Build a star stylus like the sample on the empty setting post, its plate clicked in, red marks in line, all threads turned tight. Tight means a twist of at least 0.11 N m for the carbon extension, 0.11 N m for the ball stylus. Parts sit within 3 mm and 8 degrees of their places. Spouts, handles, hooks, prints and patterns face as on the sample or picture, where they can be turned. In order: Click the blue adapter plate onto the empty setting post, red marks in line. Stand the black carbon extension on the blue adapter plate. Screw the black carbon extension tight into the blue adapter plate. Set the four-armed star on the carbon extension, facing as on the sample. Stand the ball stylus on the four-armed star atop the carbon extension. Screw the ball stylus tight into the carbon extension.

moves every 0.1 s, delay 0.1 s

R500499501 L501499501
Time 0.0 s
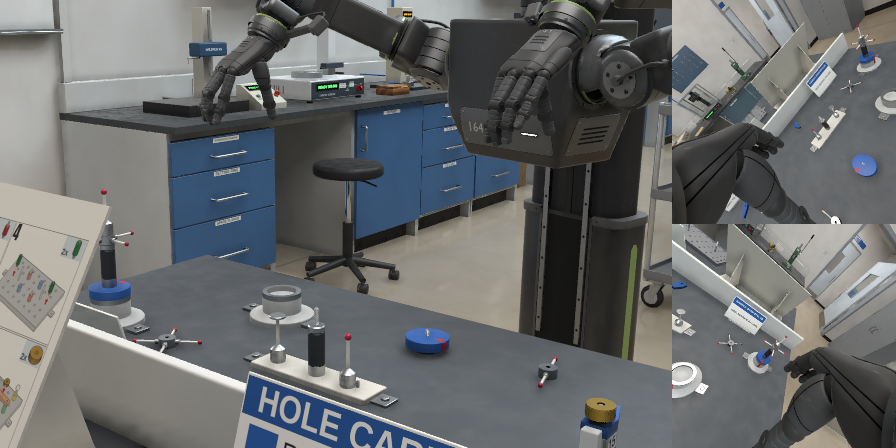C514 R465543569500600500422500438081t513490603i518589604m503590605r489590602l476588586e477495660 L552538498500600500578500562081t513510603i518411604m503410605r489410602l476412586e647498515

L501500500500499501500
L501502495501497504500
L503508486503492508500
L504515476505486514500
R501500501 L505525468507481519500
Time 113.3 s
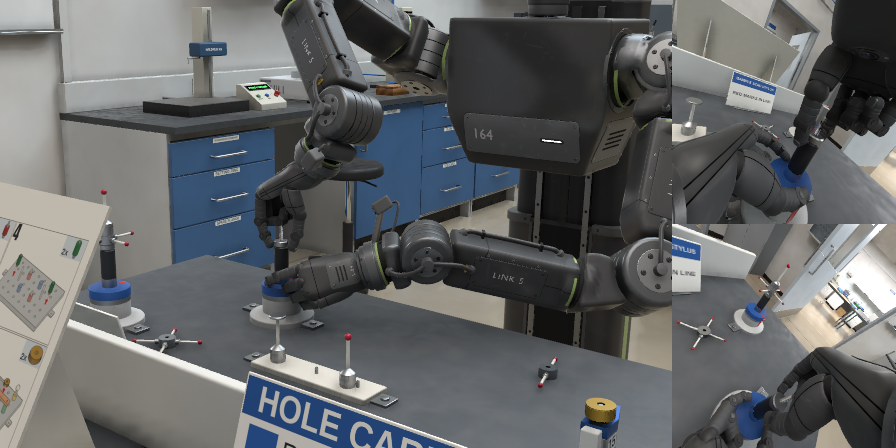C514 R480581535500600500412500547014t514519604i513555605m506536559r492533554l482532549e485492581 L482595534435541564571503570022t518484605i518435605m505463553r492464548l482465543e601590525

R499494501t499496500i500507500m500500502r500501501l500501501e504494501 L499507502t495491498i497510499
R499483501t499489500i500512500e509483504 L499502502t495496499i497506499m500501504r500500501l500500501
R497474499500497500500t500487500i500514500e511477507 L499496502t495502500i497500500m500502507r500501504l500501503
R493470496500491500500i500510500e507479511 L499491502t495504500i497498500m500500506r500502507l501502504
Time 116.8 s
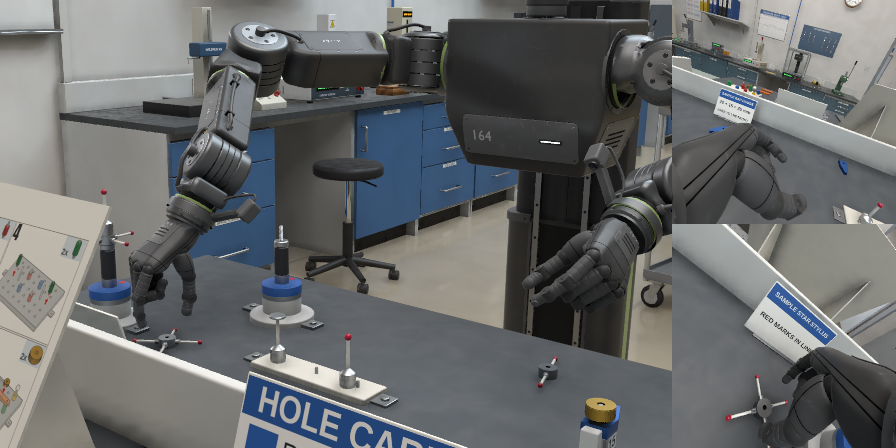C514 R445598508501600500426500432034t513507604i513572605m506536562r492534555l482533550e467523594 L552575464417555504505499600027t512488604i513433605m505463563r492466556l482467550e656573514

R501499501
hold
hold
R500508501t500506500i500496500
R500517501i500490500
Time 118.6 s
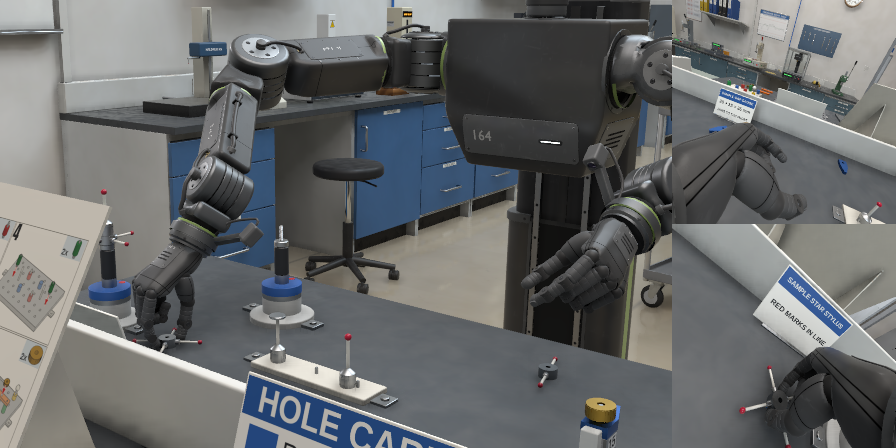C514 R446606508501600500426500432012t513522605i513556605m506536562r492534555l482533550e468528593 L551575465417555504505499600027t512488604i513433605m505463563r492466556l482467550e656573514

Rt499500500i500496500
Rt500503499
Rt501508498i501493498m500500498r500500498l501500498
Rt501512497i501491497m500500497
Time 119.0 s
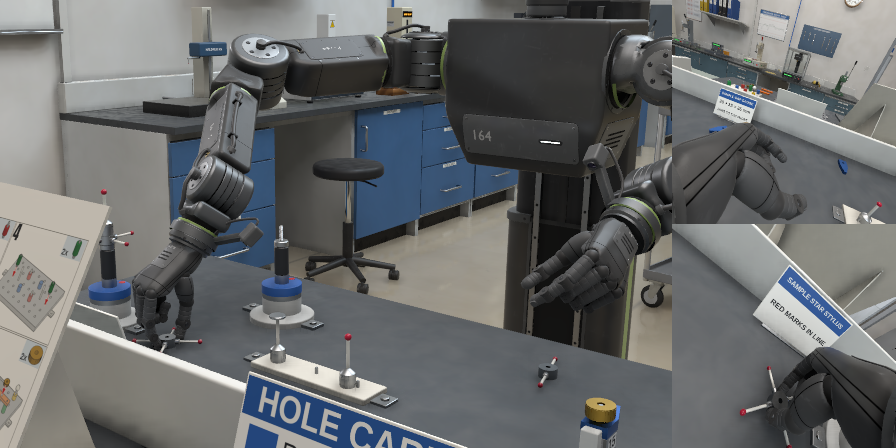C514 R446606508501600500426500432010t512522605i513554606m506536562r492534555l482533550e468528593 L551575465417555504505499600027t512488604i513433605m505463563r492466556l482467550e656573514

Rt501512497r500500497
Rm500500497l500500498
Rt501508498i501494498m500500497r500500498l500500498
Rt501507498r500500498
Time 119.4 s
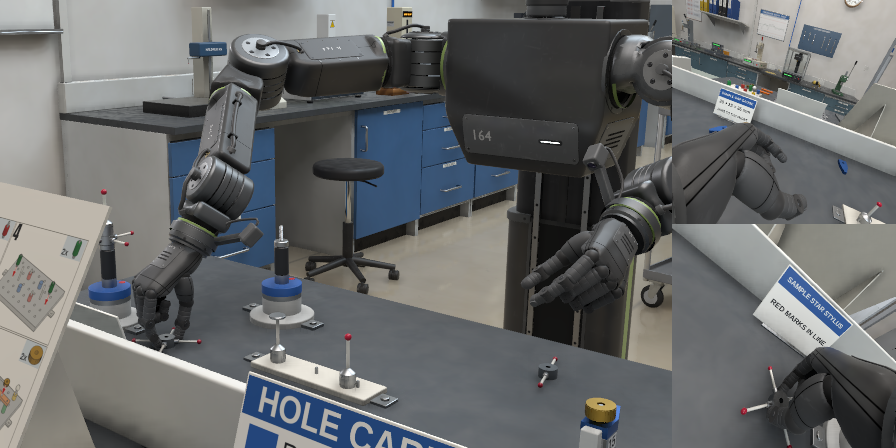C514 R446606508501600500426500432008t513525604i513554605m506536559r492534553l482533548e468528593 L551575465417555504505499600027t512488604i513433605m505463563r492466556l482467550e656573514

Rm500500497r499500498l500500498
Rr499500498
hold
hold
hold
Rm500501500r500501499l500501499
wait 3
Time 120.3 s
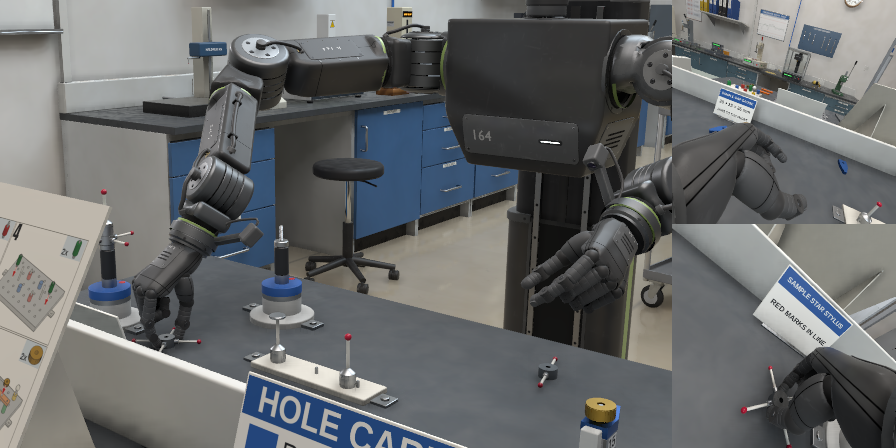C514 R446606508501600500426500432009t513525604i513554605m506537555r491534549l482534544e468528593 L551575465417555504505499600027t512488604i513433605m505463563r492466556l482467550e656573514

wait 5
R501488502500497501500
R502476503500494501500
R506465506500488500500e494477514
R511461509500484500500
R516462513500480500500i501492498r500501500
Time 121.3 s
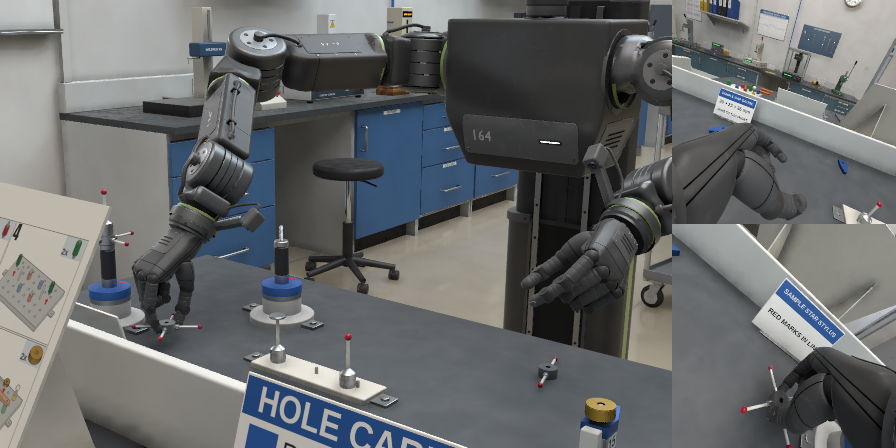C514 R446599509500600500431500427009t513525604i513554605m506537555r491534549l482534544e466524595 L551575465417555504505499600027t512488604i513433605m505463563r492466556l482467550e656573514

R521464516500479500500t500509498i501490498m500500499r500501499
R524468519500479500500t501511497i502489497l500501499
R527470521500479499500t501512497i502488497m500500498
R529473523500478499500t501514496i502487496r500501499
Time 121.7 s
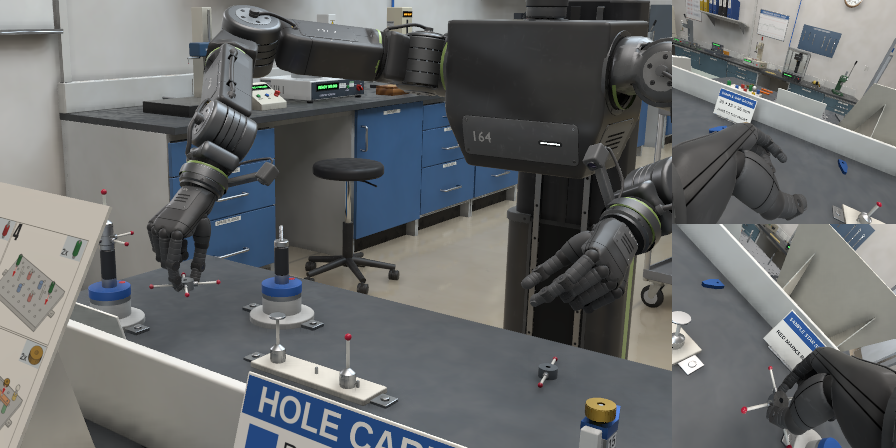C514 R453587514499600500451499413008t513525604i513554605m506537554r492535548l482535544e463516605 L551575465417555504505499600027t512488604i513433605m505463563r492466556l482467550e656573514

R530475523500478499500t501515495i502485495e496487528
R531476524500478500500
R531477524501479500500
R532478525501479500500t501514496
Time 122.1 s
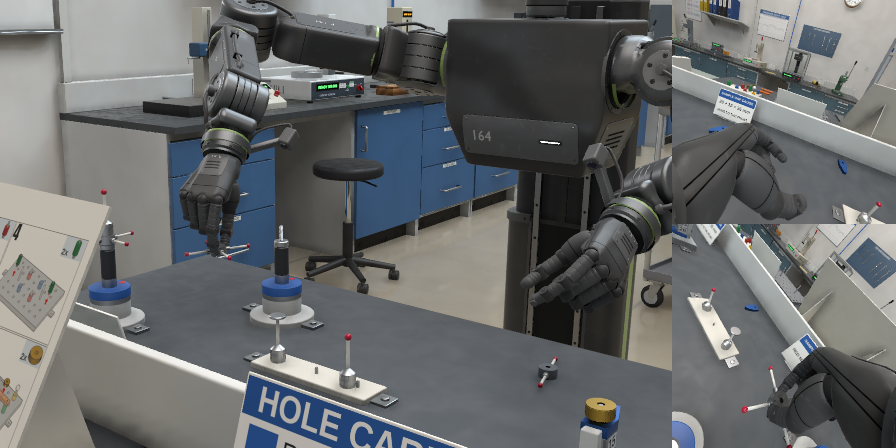C514 R463578522499600499475499403007t513526604i513554605m506537553r492536547l481535543e462511616 L551575465417555504505499600027t512488604i513433605m505463563r492466556l482467550e656573514

R532479524501479499500
R532482524500479499500
R531487523500480499500
R524497519500484500500e500501513
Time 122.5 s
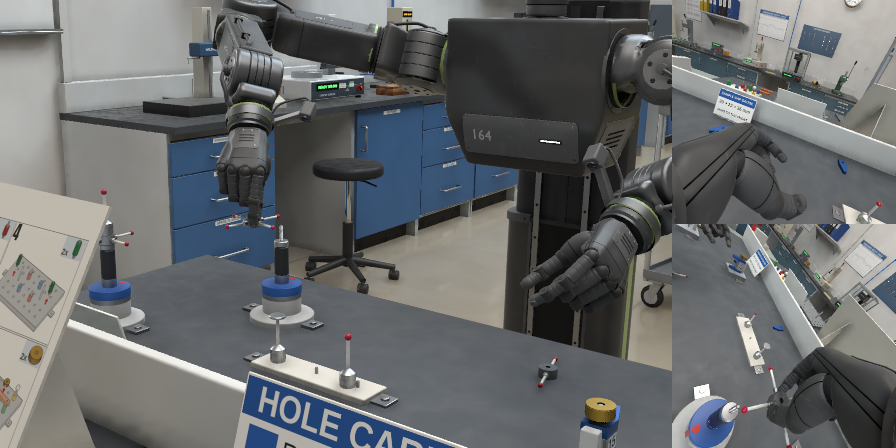C514 R473570530499600500500500400007t513526604i513554605m506537553r492536547l481535543e461510625 L551575465417555504505499600027t512488604i513433605m505463563r492466556l482467550e656573514

R517506513501489500500
R509509507
hold
hold
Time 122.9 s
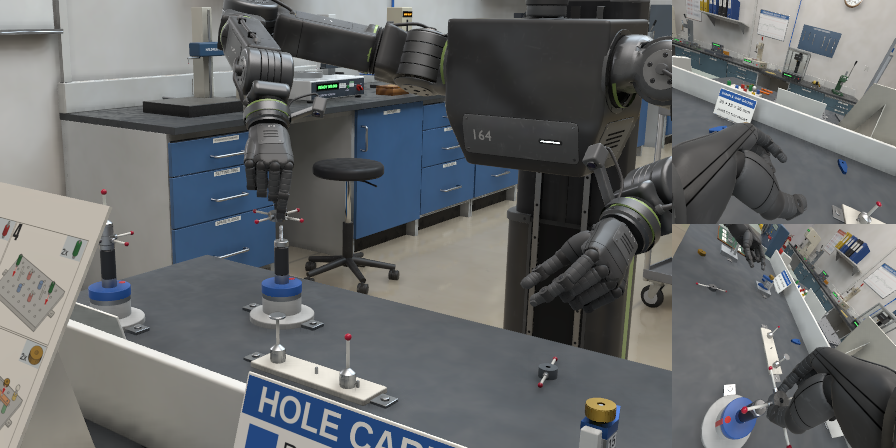C514 R480571535499600500515500401007t513526604i513554605m506537553r492536547l481535543e461510629 L551575465417555504505499600027t512488604i513433605m505463563r492466556l482467550e656573514

hold
R501499502
hold
R502499501499499499500
R503499501499498499500
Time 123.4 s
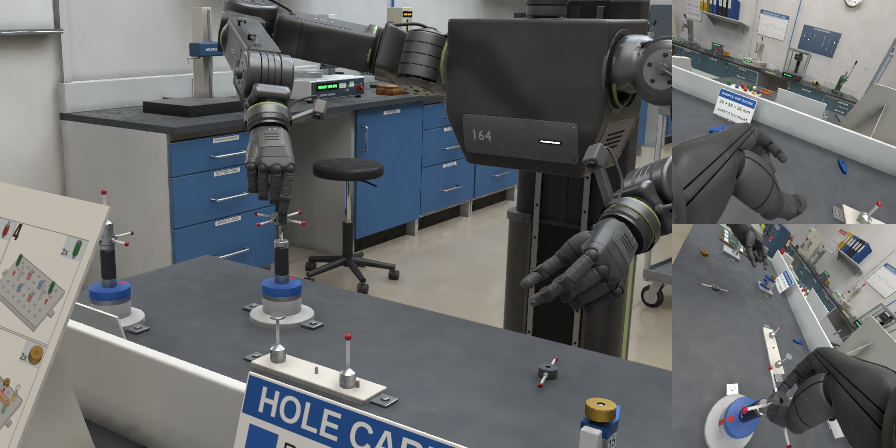C514 R480572535499600500515500401007t513526604i513554605m506537553r492536547l481535543e461511629 L551575465417555504505499600027t512488604i513433605m505463563r492466556l482467550e656573514

R503501501
R502503501
R501505501
R500506501
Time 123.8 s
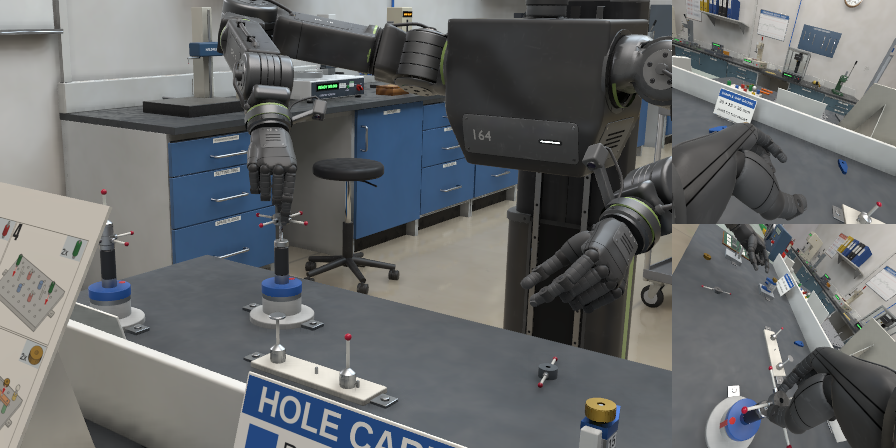C514 R481572535500600499517499401007t513526604i513554605m506537553r492536547l481535543e461511629 L551575465417555504505499600027t512488604i513433605m505463563r492466556l482467550e656573514

R500506501
R501505501
R501505501
R501505501
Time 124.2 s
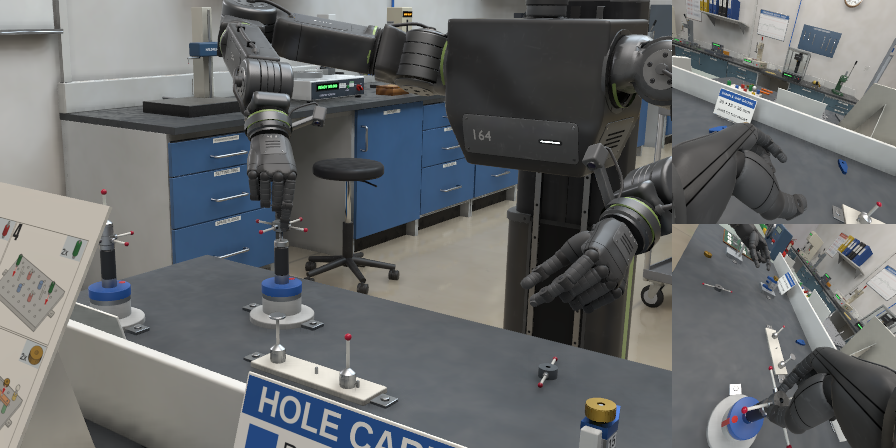C514 R481574535500600500517500401007t513526604i513554605m506537553r492536547l481535543e461512629 L551575465417556504505499600027t512488604i513433605m505463563r492466556l482467550e656573514

R500505501
R500505501
R501505501
R501505501
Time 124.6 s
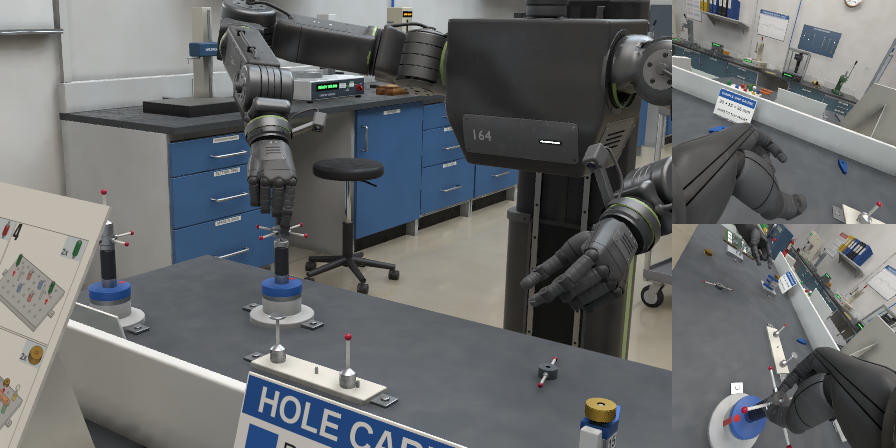C514 R481576535500600500517500401007t513526604i513554605m506537553r492536547l481535543e460513629 L551575465417555504505499600027t512488604i513433605m505463563r492466556l482467550e656573514

hold
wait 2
Rt501511497i502489496
Rt500504499i500496499
Rt500499500i500501500
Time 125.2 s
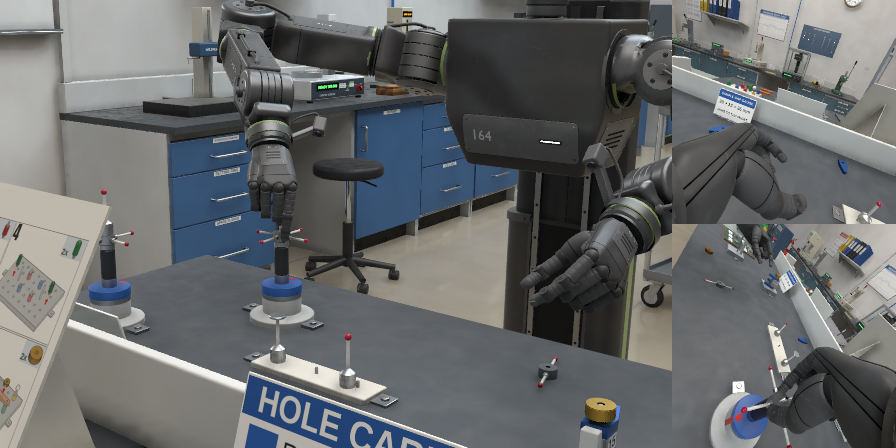C514 R481578535500600500517500401008t513525605i513554605m506537553r492536547l481535543e460513628 L551575465417555504505499600027t512488604i513433605m505463563r492466556l482467550e656573514

Rt500499500i500501500
Rt500498500i500502500
Rt500498500i500502500
Rt500494500i500505500m500500501r500499501l500499501
Rt500489500i500510500m500499505r500499504
Rt500486500i500513500m499499507l500499502
Rm499500507l501498503
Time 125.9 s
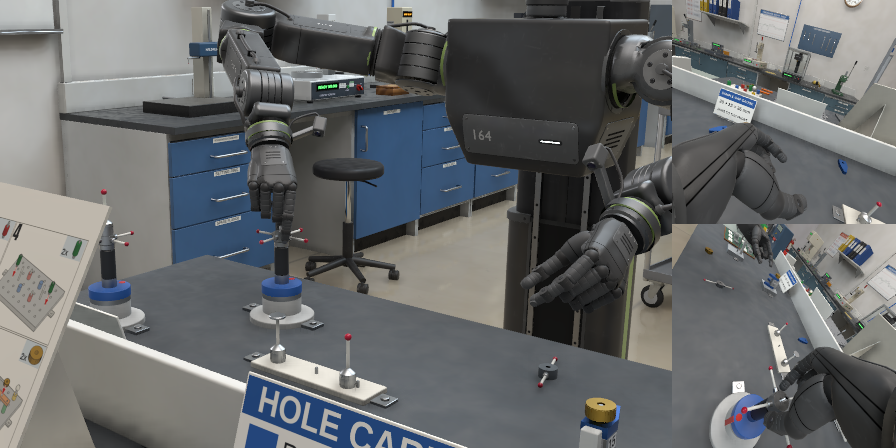C514 R481578535500600500517500401021t513516605i512563605m506536555r492535550l481534544e460513628 L551575465417555504505499600027t512488604i513433605m505463563r492466556l482467550e656573514

Rr500498503l501499504
Rm500500503r500499504
Rr500499503l500500502
hold
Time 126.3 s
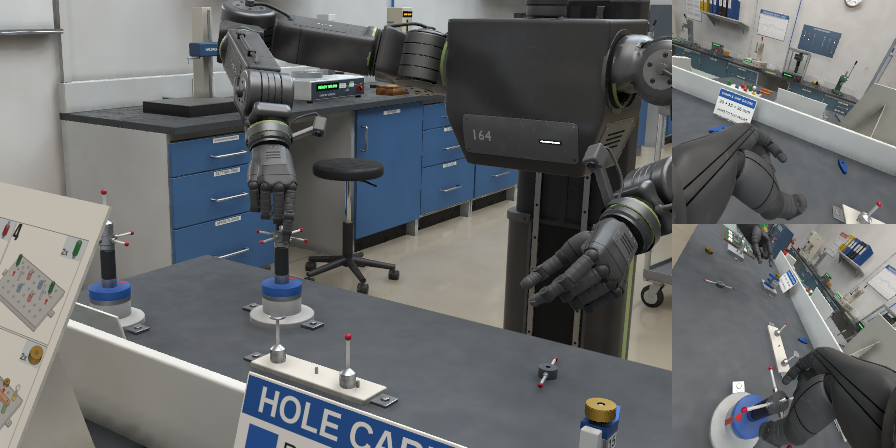C514 R481578535500600500517500401033t513508605i512570605m505536561r492534554l482533548e460513628 L551575465417555504505499600027t512488604i513433605m505463563r492466556l482467550e656573514

Rr500500501l500500501
hold
R501498500l501500501
R501487500
R501476498
R506473484e503485485
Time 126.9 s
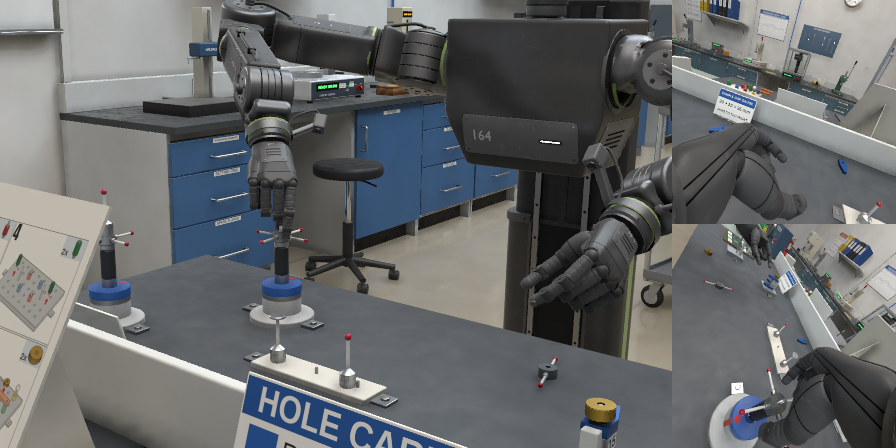C514 R481575535500600499517499401033t513508605i512570605m505536562r492534555l482533550e460513628 L551575465417556504505499600027t512488604i513433605m505463563r492466556l482467550e656573514

R512478467500501500500
R517491452
R520503444500502500500
R521513442e514501436
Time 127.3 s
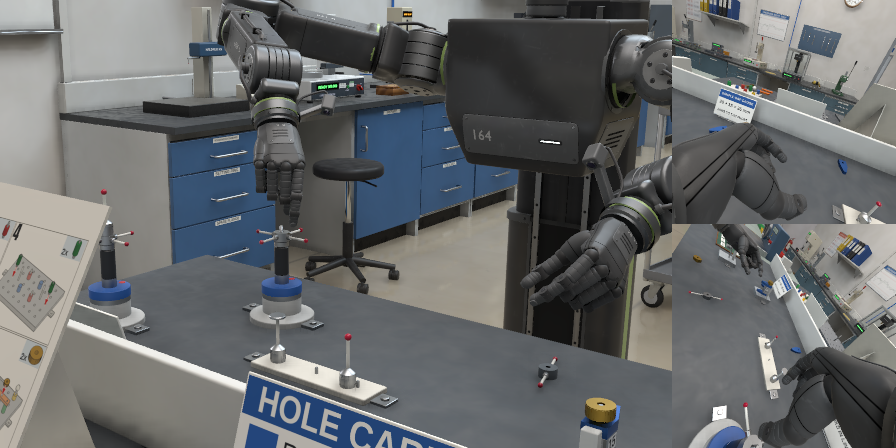C514 R485569523500600500516500401033t513508605i512570605m505536562r492534555l482533550e462508619 L551575465417556504505499600027t512488604i513433605m505463563r492466556l482467550e656573514

R521517442e518505436
R521519442499501500500
R521519442499502500500
R521520443
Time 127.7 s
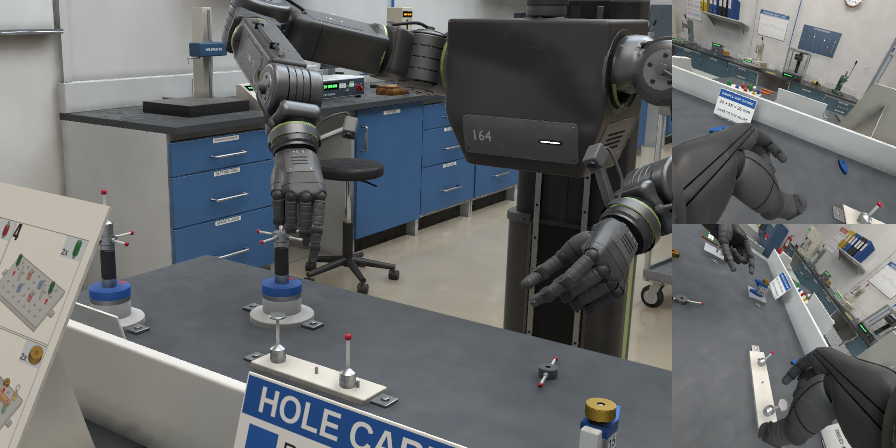C514 R492575502501600501515501401033t513508605i512570605m505536562r492534555l482533550e468509597 L551575465417556504505499600027t512488604i513433605m505463563r492466556l482467550e656573514

R520521444499502501500
R518520449
R516520456
R512518467e528520470
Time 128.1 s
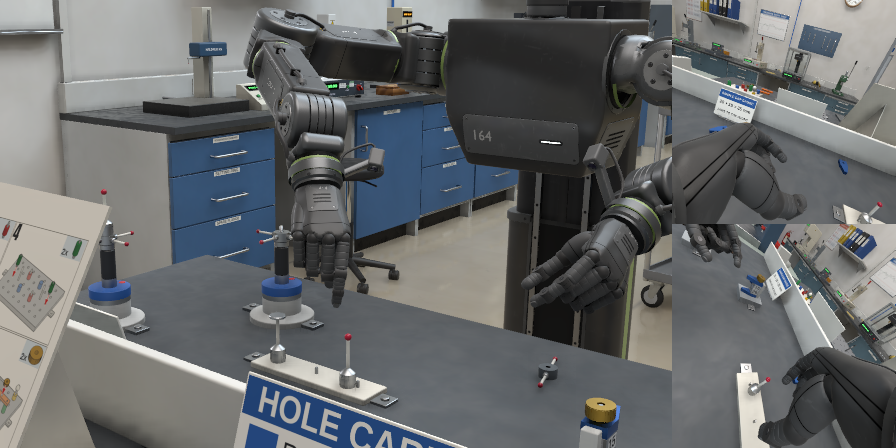C514 R499582483500600501513501401033t513508605i512570605m505536562r492534555l482533550e478517578 L552575465417556504505499600027t512488604i513433605m505463563r492466556l482467550e656573514

R509517478498501500500
R504511488
hold
hold
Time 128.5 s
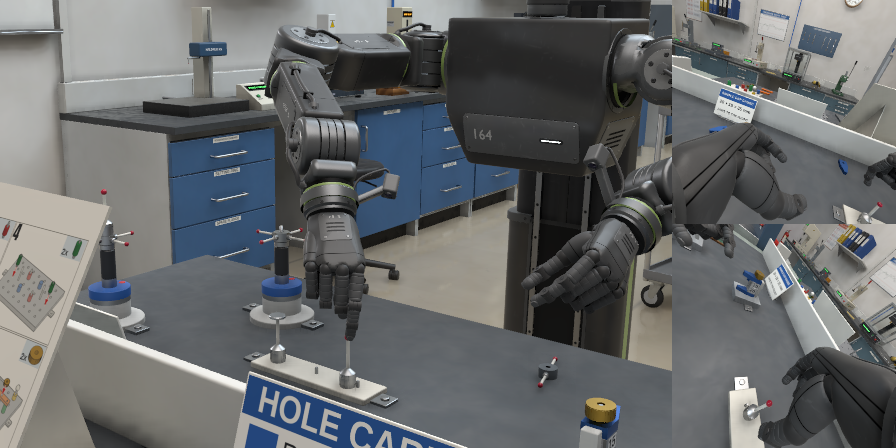C514 R502588475500600500513500401033t513508605i512570605m505536562r492534555l482533550e486523569 L552575465417555504505499600027t512488604i513433605m505463563r492466556l482467550e656573514

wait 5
R499499502
hold
hold
hold
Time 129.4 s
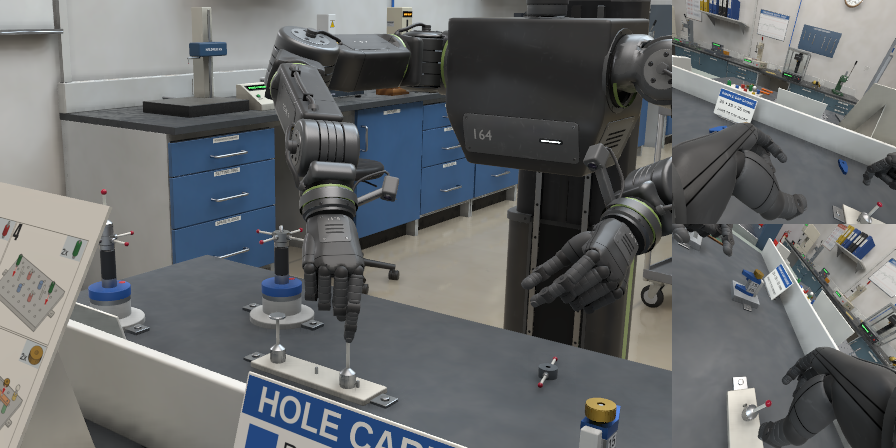C514 R502588474500600499512499401033t513508605i512570605m505536562r492534555l482533550e486524569 L552575465417555504505499600027t512488604i513433605m505463563r492466556l482467550e656573514

R500510502t500503500i500497500
R500521502t500508500i500492500
R500531502501500500500t500502500i500498500
R501533502t500507499i501494499m500500499r500500499
R502529502t500502500i500496500m500501500r500500501
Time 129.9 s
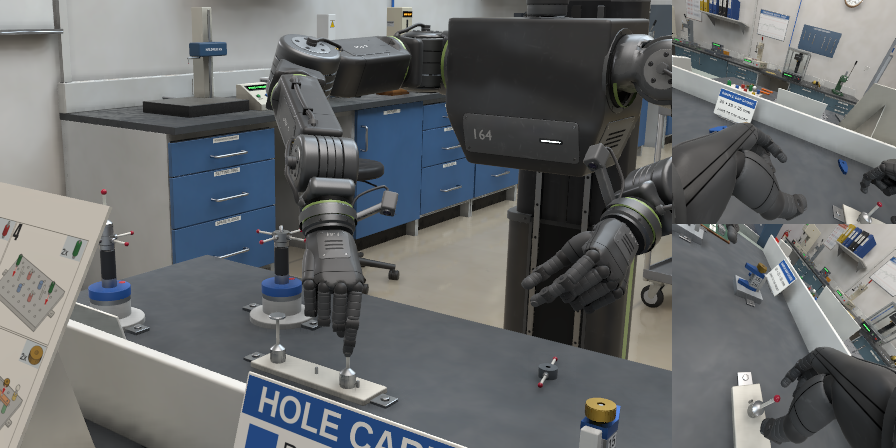C514 R502594474500600500512500401026t513512605i512565605m505536562r492534555l482533550e487528568 L552575465417555504505499600027t512488604i513433605m505463563r492466556l482467550e656573514

R503523502t500504500i500495500
R503513502t500503500m500500501
Rt500502500i500498500r500500499
Rt500508499i501492499m500500499r500500498l500500499
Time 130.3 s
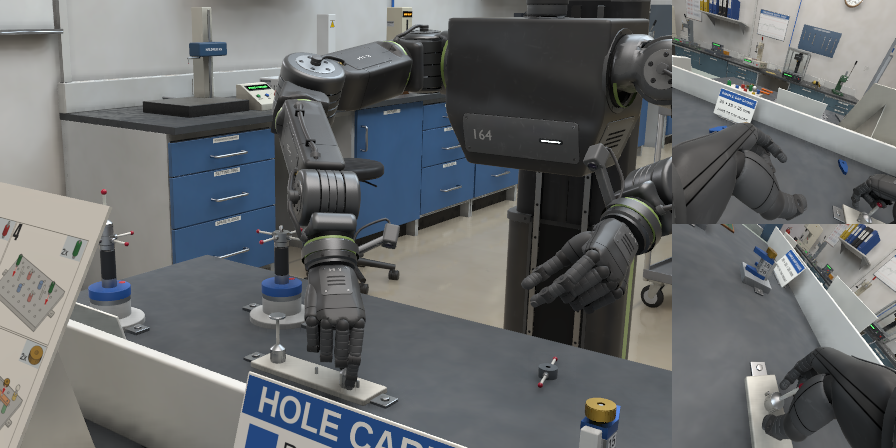C514 R503603475500600501512501401021t513516604i513561605m505537562r492534556l482533550e489534567 L552575465417555504505499600027t512488604i513433605m505463563r492466556l482467550e656573514

Rt499500500i500499500m500501500r500500499l500500501
Rt500506499i500494499m500500499l500500499
R500499502t500498500i499503500m500500501r500500501l500500501
Rt500501500i500499500
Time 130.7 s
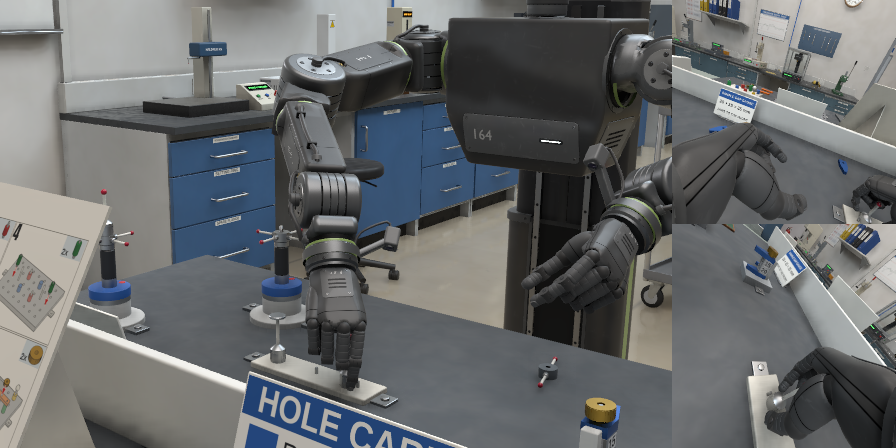C514 R503603475500600500512500401015t513520604i513558605m505537562r492534555l482533550e489534567 L552575465417555504505499600027t512488604i513433605m505463563r492466556l482467550e656573514

Rt500502501i500498501
hold
Rt500504500i500496500
Rt500505500i500494500
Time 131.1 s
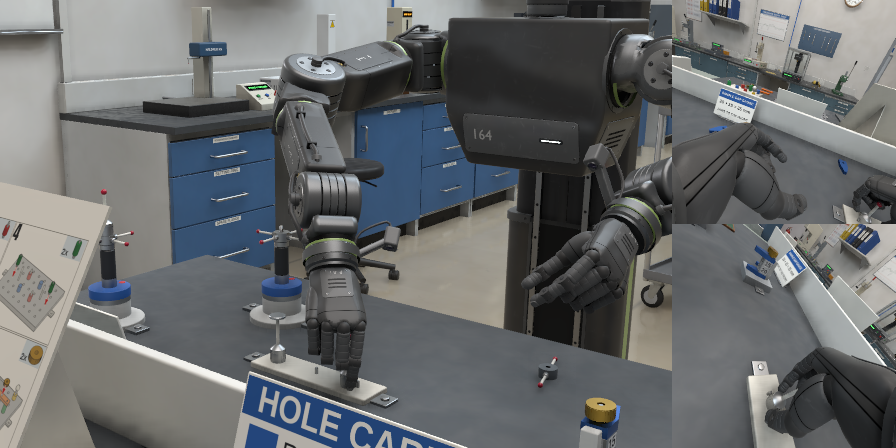C514 R503603475500600500512500401012t513522605i513556606m505537562r492534556l482533550e489534567 L552575465417555504505499600027t512488604i513433605m505463563r492466556l482467550e656573514

Rt500505500i500494500
Rt500504500
Rt500503499i501496499
Rt501509497i502491496m500500498r500500498l500500498
